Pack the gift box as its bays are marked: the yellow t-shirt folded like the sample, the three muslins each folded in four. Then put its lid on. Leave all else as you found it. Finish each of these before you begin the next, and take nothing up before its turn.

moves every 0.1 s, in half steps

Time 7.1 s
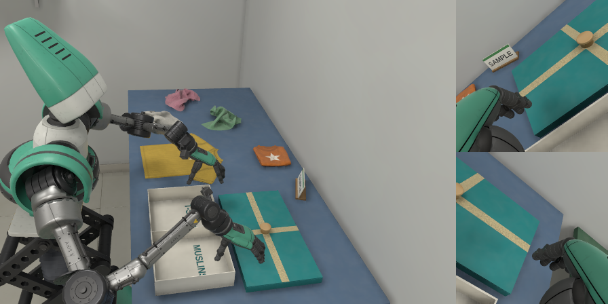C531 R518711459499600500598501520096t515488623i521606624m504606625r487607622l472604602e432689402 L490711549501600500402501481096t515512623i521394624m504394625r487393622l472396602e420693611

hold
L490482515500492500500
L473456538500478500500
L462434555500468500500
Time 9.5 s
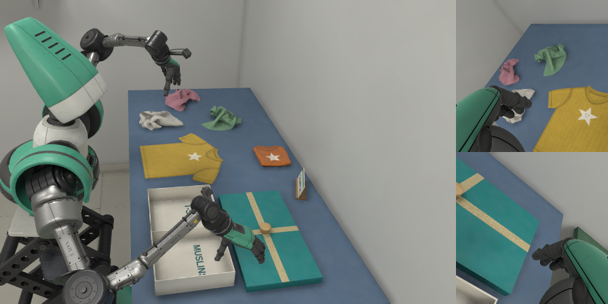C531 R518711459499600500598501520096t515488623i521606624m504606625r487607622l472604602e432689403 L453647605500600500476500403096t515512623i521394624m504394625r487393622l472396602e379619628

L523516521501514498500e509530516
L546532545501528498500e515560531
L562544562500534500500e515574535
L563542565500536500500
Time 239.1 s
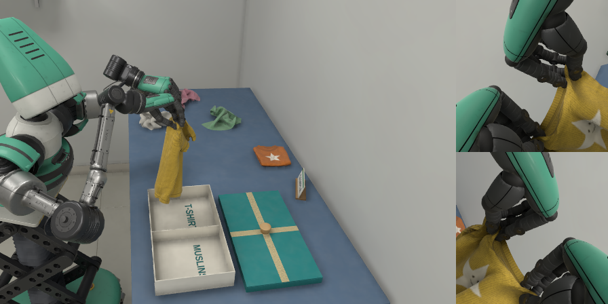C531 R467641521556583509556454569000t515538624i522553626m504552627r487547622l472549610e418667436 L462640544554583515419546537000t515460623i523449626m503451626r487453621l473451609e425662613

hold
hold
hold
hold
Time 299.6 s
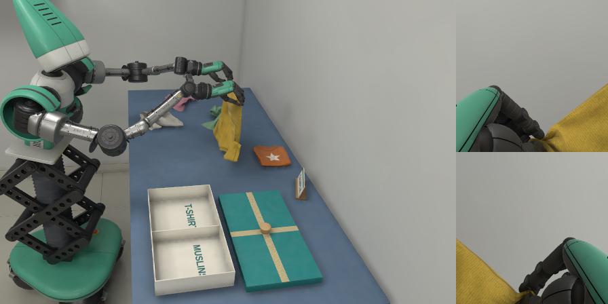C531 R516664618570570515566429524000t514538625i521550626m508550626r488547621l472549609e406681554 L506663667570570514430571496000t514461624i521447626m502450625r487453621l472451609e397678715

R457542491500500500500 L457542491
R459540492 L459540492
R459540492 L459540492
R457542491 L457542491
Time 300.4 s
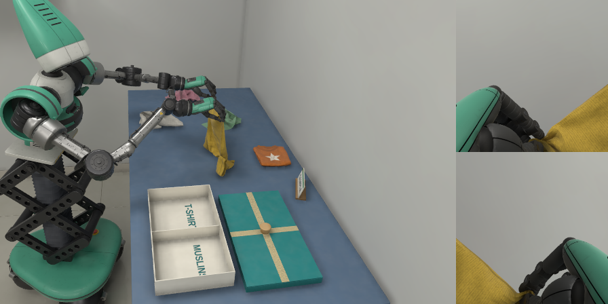C531 R499681614569570515566429524000t514538625i521550626m508550626r488547621l472549609e397698542 L489680664570570514429571496000t514461624i521447626m502450625r487453621l472451609e388686722

R473526495499500502500 L472526494
hold
L499500502499500502500
R500498500499500502500
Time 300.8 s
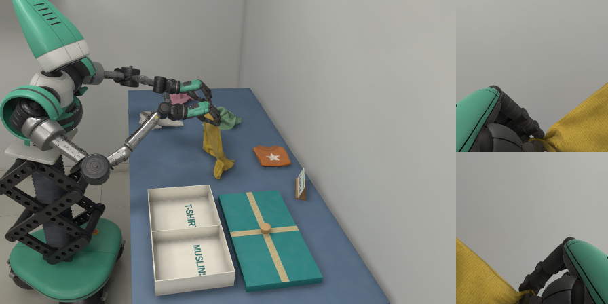C531 R495684613569571514567430525000t514538625i521550626m508550626r488547621l472549609e395700540 L485684663569571514429570496000t514461624i521447626m502450625r487453621l472451609e386687723

hold
hold
R482516495 L482516495
R465534493501500503500 L464534492501500503500e485506510
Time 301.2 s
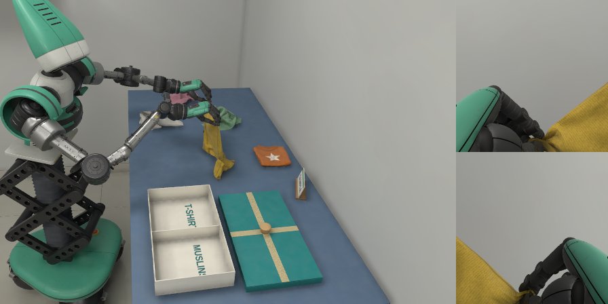C531 R494685613569571514567430525000t514538625i521550626m508550626r488547621l472549609e395701539 L484684663569571514428570496000t514461624i521447626m502450625r487453621l472451609e386687724

R453544491500500504500 L452544488500500504500e482508513
R454540489500500504500 L451540490500500504500e483508511
R454542489498500504500 L453542491500500504500e481512510
R456544490498500504500 L456542490498500504500e482512508
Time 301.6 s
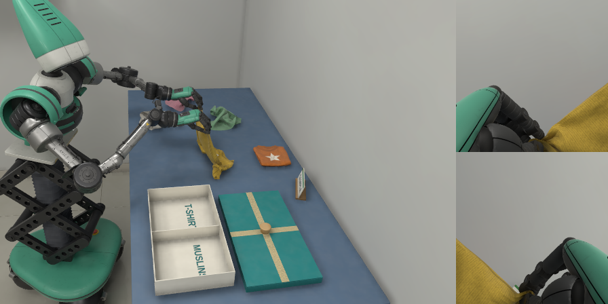C531 R485694611567573514569432525000t514538625i521550626m508550626r488547621l472549609e389707534 L475693661566573514426567496000t514461624i521447626m502450625r487453621l472451609e382689726

R455542492499500506500 L456542490498500504500
R453542491 L453542491499500506500
R454542489498500504500 L453540491
R453542491498500504500 L454540489500500504500
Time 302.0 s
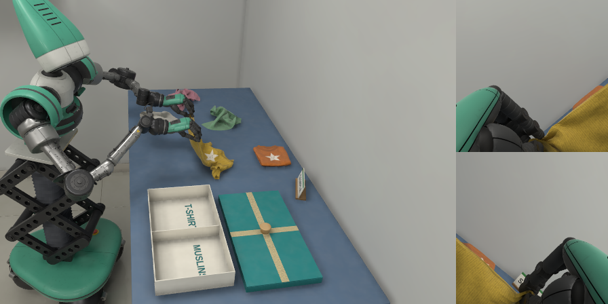C531 R475703609564575514571434525000t514538625i521550626m508550626r488547621l472549609e382711530 L465702659564575513424565495000t514461624i521447626m502450625r487453621l472451609e378692728

R456540490498500508500 L456542490499500506500
R456540493497500510500 L456540490497500510500
R457538491497500510500 L455538492497500510500
R455538492499500511500e474504477 L455538492499500511500
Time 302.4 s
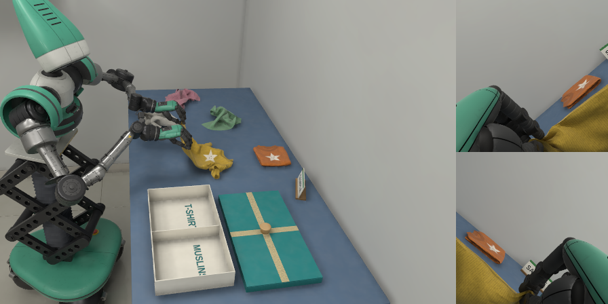C531 R467710608561578513574438526000t514538625i521550626m508550626r488547621l472549609e375714526 L457709657561578512422562495000t514461624i521447626m502450625r487453621l472451609e375695729

R456538490499500511500 L456538490499500511500
R456538490497500510500 L456536490499500511500e493506501
R456540490497500510500 L456538490499498511500e493508501
R456538490497500510500 L456536490497498510500e491510500
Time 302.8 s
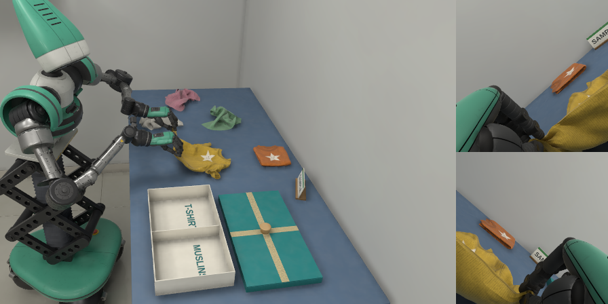C531 R457719605555583511579445527000t514538625i521550626m508550626r488547621l472549609e370715521 L447718655554583512417555494000t514461624i521447626m502450625r487453621l472451609e373696729

R455536492499500511500 L456538490497500510500e488512501
R456538490499500511500 L455538492499500511500
R459536492497500514500 L457534491497500514500
R461530493495500518500 L460530490497500519500
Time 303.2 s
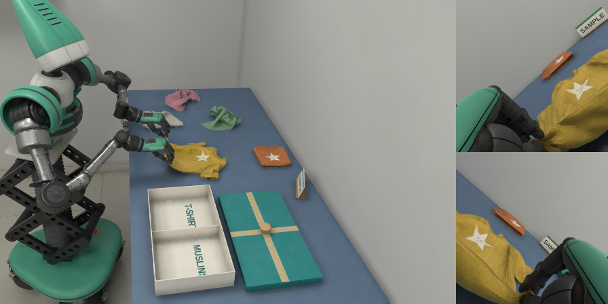C531 R449726604549586511582450527000t514538625i521550626m508550626r488547621l472549609e364716518 L439725653549586511414550493000t514461624i521447626m502450625r487453621l472451609e370699729

R463528494494500520500 L462528491496500520500
R464528492496500520500 L464528492496500520500
R464530492496500520500 L464528492496500520500
R464528492497500519500 L464528492497500519500
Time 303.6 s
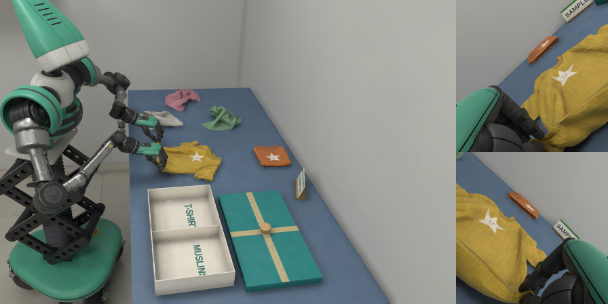C531 R440733602536593507589464529000t514538625i521550626m508550626r488547621l472549609e362715517 L430732651535593508407536491000t514461624i521447626m502450625r487453621l472451609e369700729

R470522493495500518500 L470522493497500519500
R478514495495500518500 L480516496497500519500
R483510498496500516500 L484514496495500518500
R483510498498500517500 L484514496496500516500e504496500
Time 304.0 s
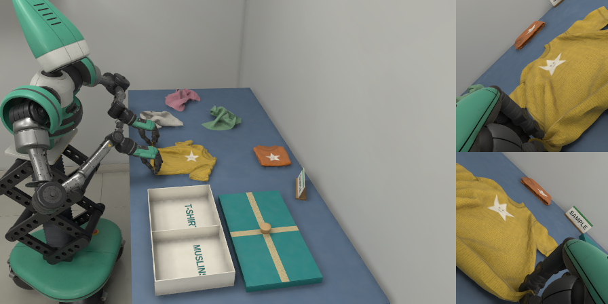C531 R434737601524597505592475530000t514538625i521550626m508550626r488547621l472549609e362715516 L424736650523597505403524490000t514461624i521447626m502450625r487453621l472451609e369701729

R481512497498500517500 L482512495496500516500
R484510496496500516500e510494498 L484510496497500514500
R490506497 L490506497499500511500
R496502498 L496502500
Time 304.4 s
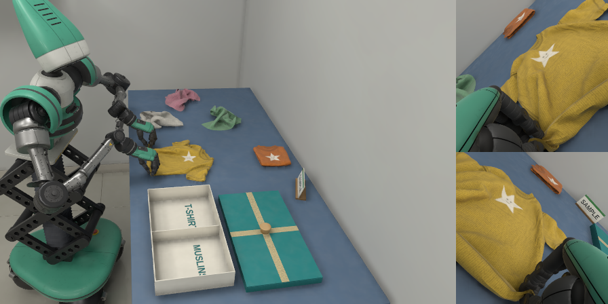C531 R431739600515599503594485530000t514538625i521550626m508550626r488547621l472549609e364714516 L421739649514599503402514490000t514461624i521447626m502450625r487453621l472451609e369701729

hold
hold
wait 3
R502500501
hold
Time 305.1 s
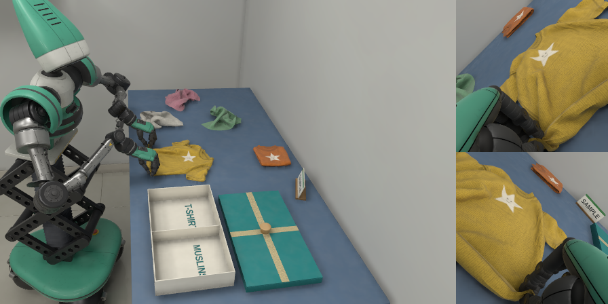C531 R431739600515599503594485530000t514538625i521550626m508550626r488547621l472549609e363714516 L421739649514599504401514490000t514461624i521447626m502450625r487453621l472451609e369701728

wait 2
Ri497476488 Lt507460477
Rt504530485i498486493m497494496r499506501l498506502 Lt505472486i498516493m502504497r499494501l498494501
Rt502504497i500507500m497511500r499515501l497516502 Lt502499498i500495499m501488500r499485501l498481502
Rt501482500i500524500m497525500r499525501l500528501 Lt502521501i501481500m501477500r499476501l499474501
Rt501476500i499524500m498522500r500525500l501522499 Lt502526501i503477499m501480500r500477500
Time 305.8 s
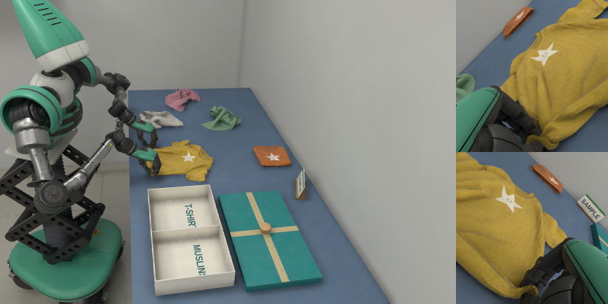C531 R431739600515599503594485530007t515538623i522558626m505560625r487561622l470564611e364714516 L421739649514599504401514490008t514463623i520441626m503439625r486439622l470435611e369701728

Rt500474501i499522499m499516500r501516499 Lt501525501i502478499m501484500r501485499l502490499
Rt500489500i499510499m499508500r501508499l502507498 Lt500510500i501490499m501491500r501491499l502493498
Ri500503499m500504500 Lt500502500i500498500m500495500
Rt500501500 Ll501496499
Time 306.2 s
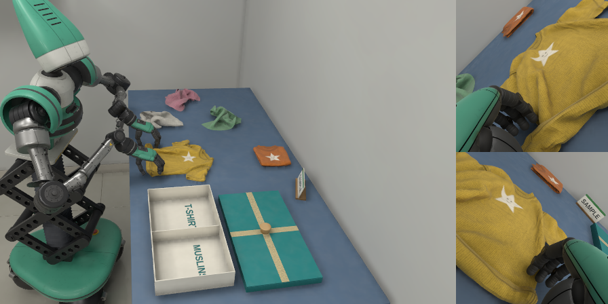C531 R431739600515599503594485530048t515515624i521578625m504578625r487578622l472579609e364714516 L421739649513599504401514490048t515485625i521421625m504422625r487423621l472422609e369701728

Ri500499500l500501500 Lt500499500
Ll500499500
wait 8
R504486497499500511500 L503486504497500510500
R506472497495500522500 L503470506495500518500
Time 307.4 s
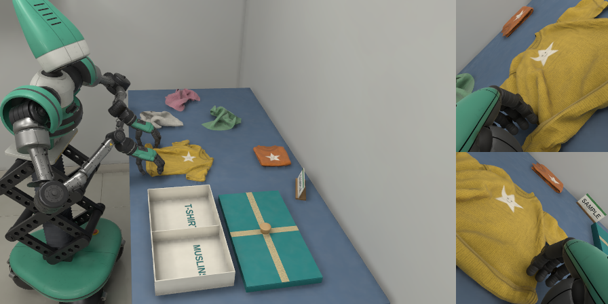C531 R431739600512599502595488530047t515515624i521577625m504578625r487578622l472580609e364714517 L421738649511599503401512490047t515484625i521422626m504422625r487422621l473420609e370701729

R509462496495500527500 L505460507494500524500
R508462498492500528500 L505462507495500527500
R508462498492500528500 L506462506495500527500
R510458498493498526500 L508460506496502525500
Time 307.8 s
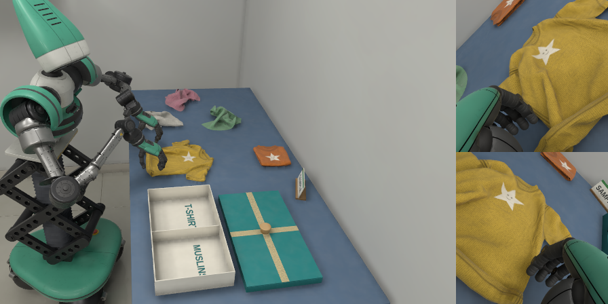C531 R432731599493600498595507530047t515515624i521577625m504578625r487578622l472580609e375712522 L421730651494600499401494490047t515484625i521422626m504422625r487422621l473420609e373697729

R522444496495492518500 L518446512497506519500
R537426495497486510500 L533428520499512511500
R545416492497484505500 L540418523500516504500
R547416493498484504500 L541418524500518504500
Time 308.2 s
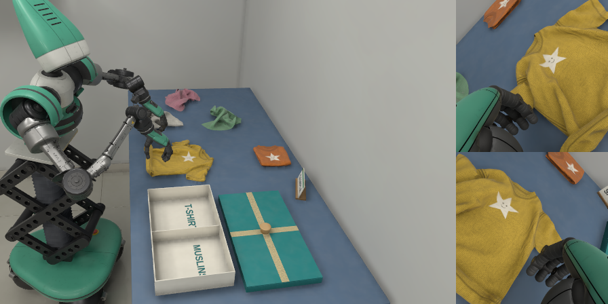C531 R438718598484599494591517537047t515515624i521577625m504578625r487578622l472580609e385706527 L426717654485599499401485497047t515484625i521422626m504422625r487422621l473420609e377692729

R547416493498482504500 L541418524500518504500e522464501
R547416493498482504500e549444519 L542418523500518504500e525464495
R547416493498484504500e545426508 L541418524500518504500
R544422494500484504500e538428509 L539424521500516504500
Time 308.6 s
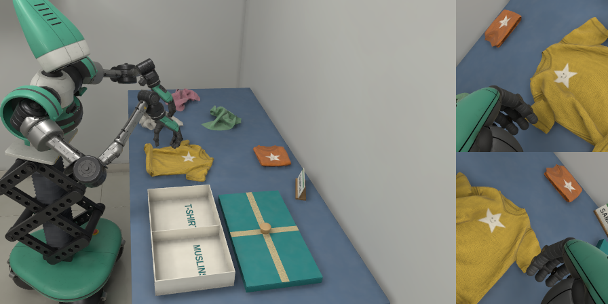C531 R448701596483598490586520548047t515515624i521577625m504578625r487578622l472580609e395694531 L435701659481598501402481510047t515484625i521422626m504422625r487422621l473420609e382685728

R528448494 L522450514501510503500
L509480505
hold
hold
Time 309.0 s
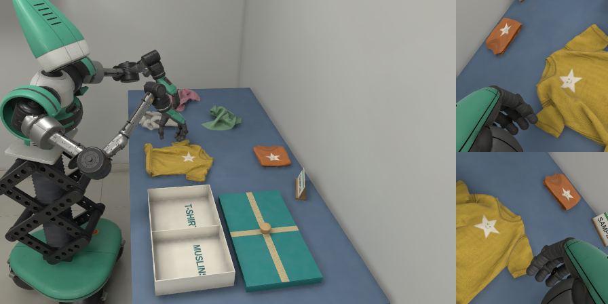C531 R451695596482598490583521552047t515515624i521577625m504578625r487578622l472580609e398689532 L438694661480598502403480514047t515484625i521422626m504422625r487422621l473420609e384683727

R500500500
hold
hold
L500502500
hold
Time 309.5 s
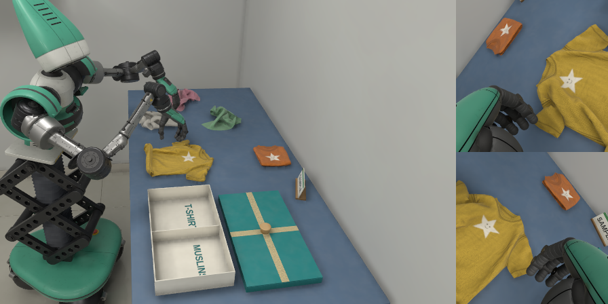C531 R451695596482598490583521551047t515515624i521577625m504578625r487578622l472580609e398689532 L438695661480598502403480514047t515484625i521422626m504422625r487422621l473420609e384683727

hold
hold
R504530509503500495500 L502528492500492496500
R508560520506500489500 L505556487501484489500
R509578525507500488500 L505576482500480487500
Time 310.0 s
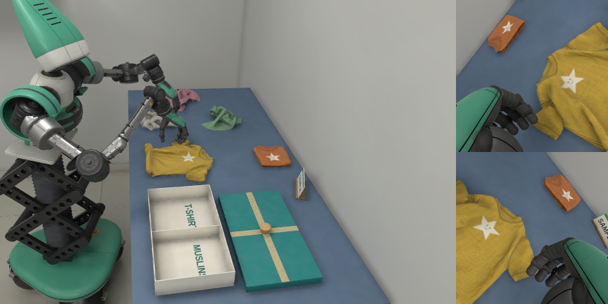C531 R452699597484598491584519552047t515515624i521577625m504578625r487578622l472580609e396692531 L438698660482598502402482511047t515484625i521422626m504422625r487422621l473420609e383685727

R510574524507502488500 L507574483500480484500
R510574524508502486500 L505574482500478484500
R509574525508500486500 L505572482501478485500
R509576525508500486500 L506574480501480485500
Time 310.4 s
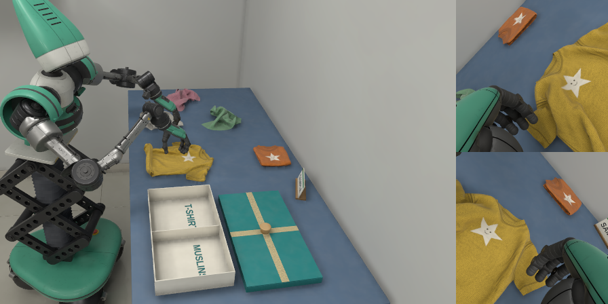C531 R455716603494600496585507552047t515515624i521577625m504578625r487578622l472580609e390701530 L440715656493600500400493494047t515484625i521422626m504422625r487422621l473420609e380691727

R510574524507500488500 L506572480500482487500
R507562517505502491500 L503560486500488491500
R503546511 L502544492
R502536505 L500536496
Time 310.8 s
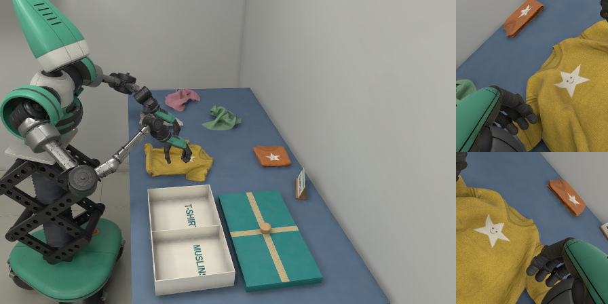C531 R456729607500600500586500551047t515515624i521577625m504578625r487578622l472580609e386707530 L441728653500600500401500485047t515484625i521422626m504422625r487422621l473420609e379697724

R500536504 L500536496
R500538504 L500536496
R502536505 L500536496e496506498
R502534505 L500536496
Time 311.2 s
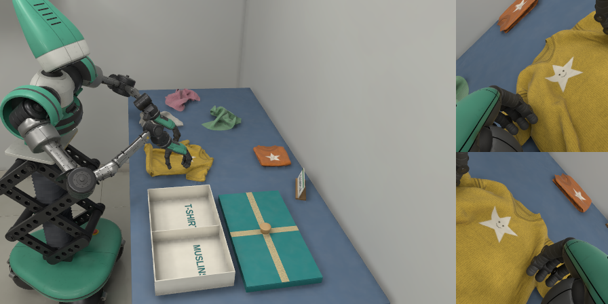C531 R457736608500600500586500551047t515515624i521577625m504578625r487578622l472580609e384709531 L441735652500600500401500485047t515484625i521422626m504422625r487422621l473420609e378699724

R500534504 L502534496
R501522503 L499522497
hold
L500500500
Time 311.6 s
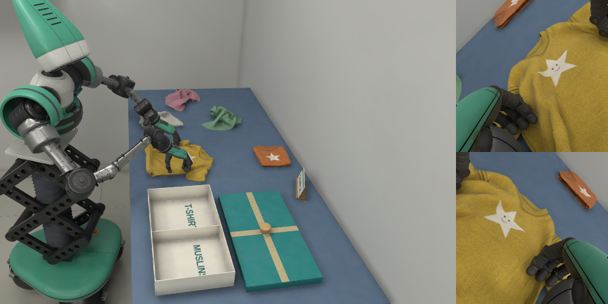C531 R457741608500600500586500551047t515515624i521577625m504578625r487578622l472580609e383711532 L442740651500600500401500485047t515484625i521422626m504422625r487422621l473420609e377701723

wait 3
R500502500 L500502500
R498506499 L500504500
R498508499 L498506499
R500508500 L498506499
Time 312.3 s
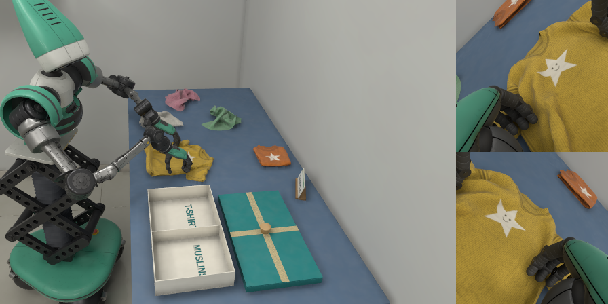C531 R457742608500600500586500551047t515516624i521577625m504578625r487578622l472580609e383711532 L442741651500600500401500485047t515484625i521422626m504422625r487422621l473420609e377701723

R500506500 L498506499
R500508500
L500506500
R500508500t500501501
Ri500501501 Li501501500m500501500
hold
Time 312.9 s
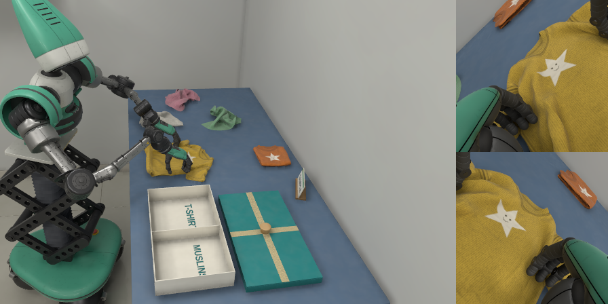C531 R457742608500600500586500551047t515516625i521578625m504578625r487578622l472580609e383711532 L442741651501600500401501485047t515484625i521422625m504422625r487422621l473420609e377701723

hold
Rt500506500i500495500m500495500r500495500l500494500 Lt500495500i500505500m500505500r500505500l500505500
Ri500494499
R501508498m500495500r500495500l500494500 Lt500495500i500505500m500505500r500505500l500505500
Rt501506499i500494500m500495500r500495500l500494500 Lt500495500i500505500m500505500r500505500l500505500
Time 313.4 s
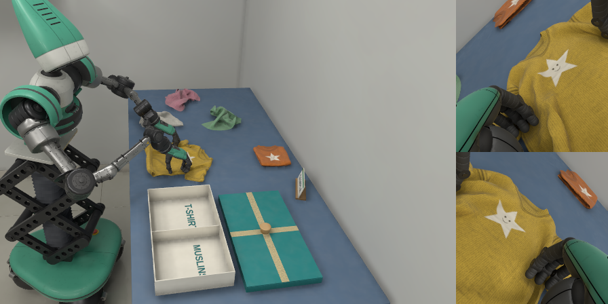C531 R457742608500600500586500551039t514519625i521572625m504573625r487573622l472574609e383711532 L442741651501600500401501485039t515481625i521426625m504427625r487427621l472425609e377701723

R501506498t501506499m500495500r500495500l500495500 Li500505500m500505500r500505500l500505500
Ri500496500m500495500r500495500l500495500 L499508502t500495500i500505500m500505500r500505500l500505500
R500508500t500504500i500495500m500495500r500495500l500495500 L499506502t500495500i500505500m500505500r500505500l500505500
Rt500503500i500495500m500495500r500495500l500495500 Lt500495500i500505500m500505500r500505500l500505500
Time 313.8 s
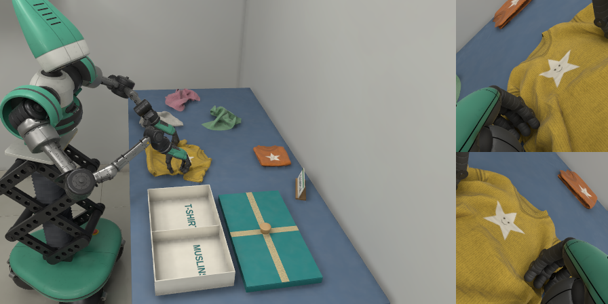C531 R457742608500600500586500551030t515523624i521568625m504568625r487568622l472569609e383711532 L442741651501600500401501485031t515477625i521431625m504432625r487432621l472430609e377701723

Rt500504500i500495500m500496500r500495500l500495500 Lt500494500i500505500m500505500r500505500l500505500
Rt500504500i500495500m500496500r500495500l500495500 Lt500494500i500505500m500505500r500505500l500505500
Rt500504500i500495500m500496500r500495500l500495500 Lt500494500i500505500m500505500r500505500l500505500
Rt500504500i500495500m500496500r500495500l500495500 Lt500494500i500505500m500505500r500505500l500505500
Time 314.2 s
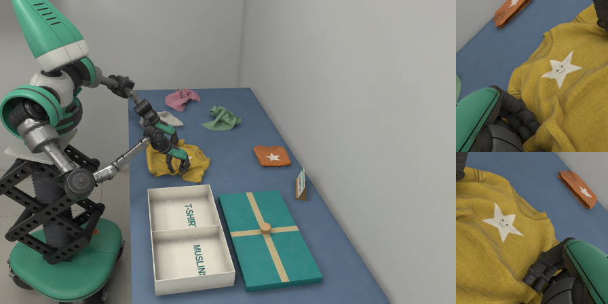C531 R457742608500600500586500551020t515527624i521562625m504562625r487561622l472562609e383711532 L442741651501600500401500485018t515471625i521437626m504439625r487439621l472437609e377701723

Rt500505500i500495500m500496500r500495500l500495500 Lt500494500i500505500m500505500r500505500l500505500
Rt501505500i500495500m500496500r500495500l500495500 Lt500493499i500506500m500505500r500505500l500505500
Rt501505500i500495500m500496500r500495500l500495500 L500508500t500493499i500505500m500505500r500505500l500505500
Rt500505500i500494500m500496500r500494500l500495500 Lt500493500i500506500m500505500r500505500l501505500
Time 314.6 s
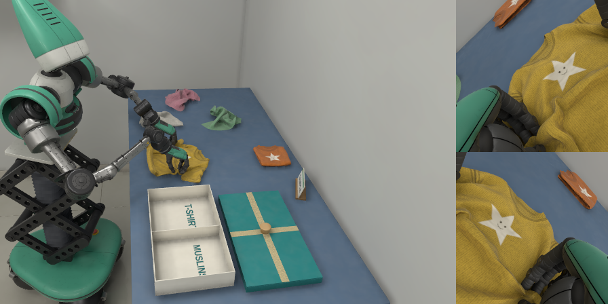C531 R457742608500600500586500551010t515531624i521556626m504557625r487555622l472555609e383711532 L442741651501600500401501485005t515464625i521443626m504444625r487445622l472443609e377701723

Rt500505500i500494500m500496500r500494500l500495500 Li500506500m500505500r500505500l501505500
Rt500506500i500494499m500495500r500494500l501495500 L497506501t500493499i500507499m500506499r500505500l500505500
Rt500506500i500493498m500495500 Lt500497499i500502499m500507499r500505500l500505500
Rt500503500m500495500 Lt500494498i500505498m500503499
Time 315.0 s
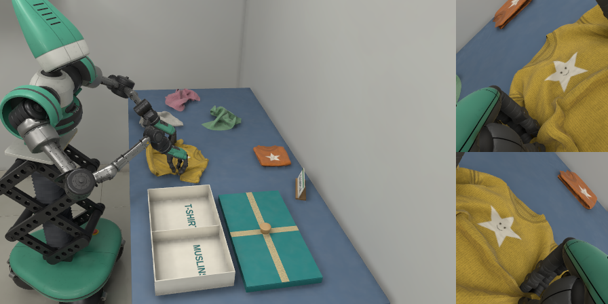C531 R457742608500600500586500551002t515534625i521551626m504552626r487548622l473550609e383711532 L442741651501600500401501485002t515464626i521446626m504448626r487451622l472449609e377701723

Rt500502499m500494500l500499500 Lt502478493i499512496m501505497
Rt501512496i499495498m500497498 Lt504464484i498520492m501508495
R501508498t503528489i498487494m501494496 L500506500t507454474i497526488m501512493
Rt505541480i498480490m501491494 Li497525487
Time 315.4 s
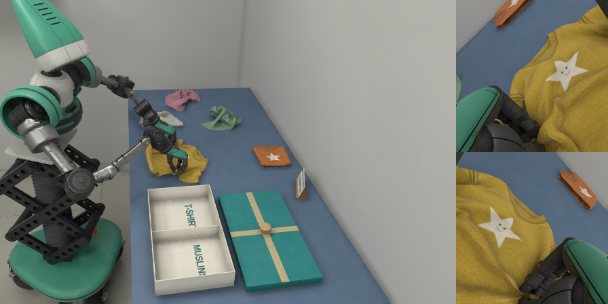C531 R457742609500600500586500551000t515535625i520550625m504550625r487547622l473549609e383711532 L441741651500600500401500485000t514462626i521447626m503448626r487453622l472451609e377701723

Rt506544476i499476488m501489494 Lt507455474i498525487
Li497525487m503513493
R501508498 Lt507455474
hold
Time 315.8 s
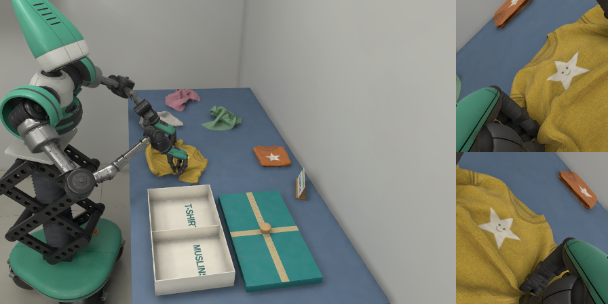C531 R457742608500600500586500551000t515537625i521551626m506551626r487547622l473549609e383711532 L442741651500600500401500485000t514462625i522448626m503448626r487453622l472451609e377701723

L500508500
hold
hold
L500506500
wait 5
L500508500
hold
hold
R506496497499504502500 L509494505499502502500
R514482496499508502500 L516480508499506502500
R518470496500510500500 L523468512500508500500
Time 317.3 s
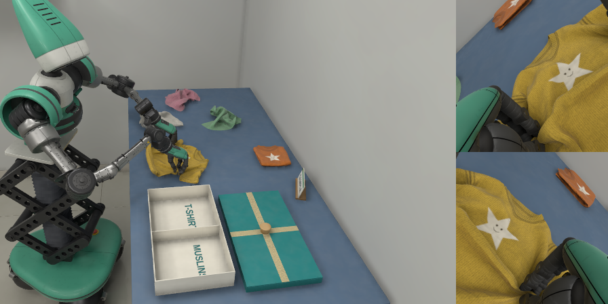C531 R458740608500600499587501549000t515538625i521551626m506551626r487547622l473549609e384711532 L443739652500600500401500487000t515462625i522448626m504448626r487453622l472451609e377700724

R517464498500510500500 L521466511502508501500
R515462497500512500500 L519464510500508500500
R515462497500512500500 L519464510500508500500
R515464497500510500500 L519464510500508500500
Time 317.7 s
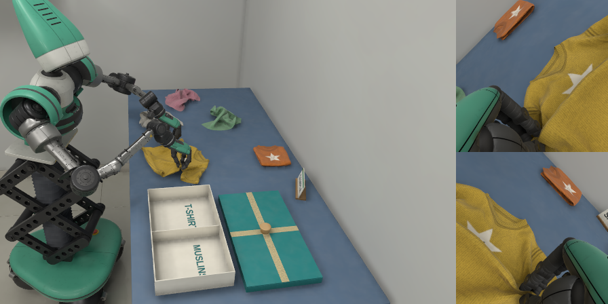C531 R461734607500600500590501543000t515538625i521551626m506551626r487547622l473549609e387708534 L446733654500600500400499492000t515462625i522448626m504448626r487453622l472451609e378697725

R518464496500510500500 L521464511500508500500
R521464500501508498500 L524464510
R524460501 L531462510501502498500
R526460502 L534462509502500496500
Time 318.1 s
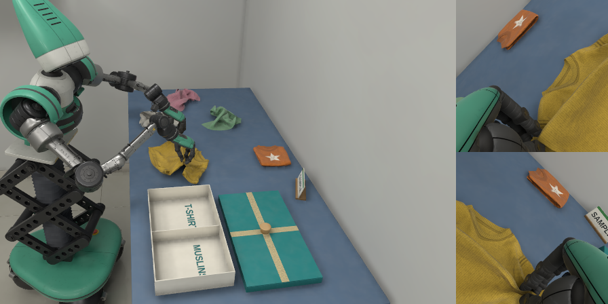C531 R465726607500600500593500537000t514538625i521551626m506551626r487547622l473549609e391706537 L452725656500600500400500496000t515462625i522448626m504448626r487453622l472451609e380694725

R529460502501500498500 L534460509
R528460503500500496500 L534460509499498497500
R528460503500502496500 L533460511500498496500
R527460505500502496500m499488493 L533460511
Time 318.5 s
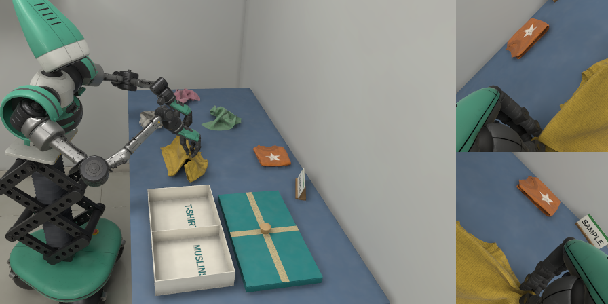C531 R471719607502600500593498537000t514538625i521551626m506551626r487547622l473549609e395701540 L458718658502600500400502496000t515462625i522448626m504448626r487453622l472451609e384692723

R528460503 L533460511502498496500
R528460503502500496500 L534460509
R528460503502500496500 L534462509500500496500e518480492
R531464505501502494500 L536462508500500496500
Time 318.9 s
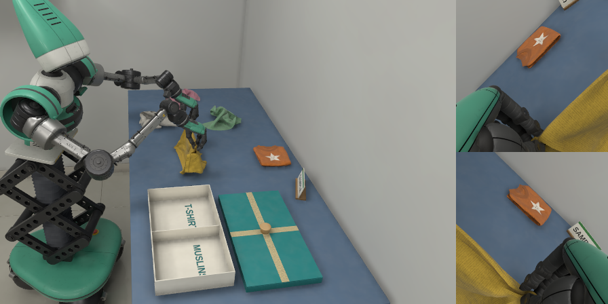C531 R476711608504600501593496536000t513538624i521551626m501550625r487547622l473549609e398697543 L465710660504600501400504495000t515462625i522448626m504448626r487453622l472451609e388689721

R537466506501502494500 L538466509501500494500
R541466508501500494500 L540468510501500494500
R541466508501500494500 L540468510501500494500
R540466510501500494500 L541466508501500494500
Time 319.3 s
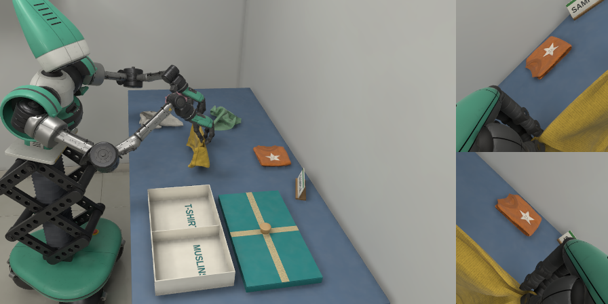C531 R484704610508600502593492536000t513538624i521551626m501551625r487547622l473549609e402691548 L473703662507600502400507495000t515462625i522448626m504448626r487453622l472451609e391686718

R539468507501500494500 L541468508502500492500
R541466508502500492500 L541466508502500492500
R536470508502500492500 L538470509501500494500
R524478506 L524478506
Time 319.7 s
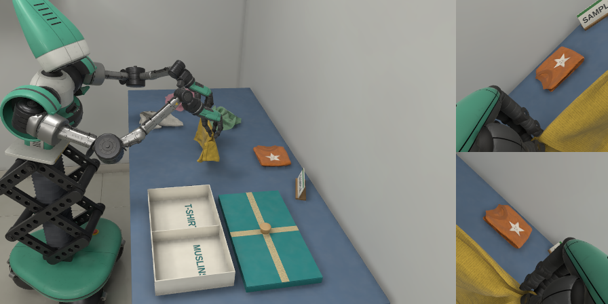C531 R494696612512599503593487536000t513538624i521551626m501551625r487547622l473549609e405686553 L483695664512599503401512495000t515462625i522448626m504448626r487453622l472451609e395684715

hold
hold
hold
hold
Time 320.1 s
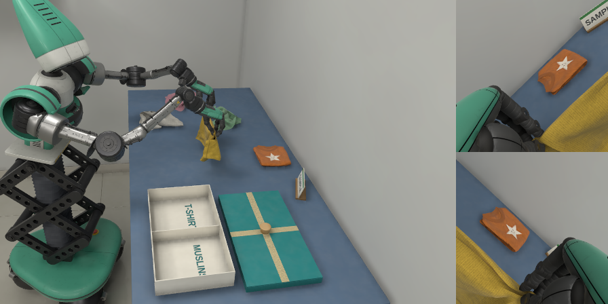C531 R495695612513599503592487536000t513538624i521551626m501551625r487547622l473549609e405685554 L484694664513599503401513495000t515462625i522448626m504448626r487453622l472451609e395683715

L500500500
hold
hold
hold
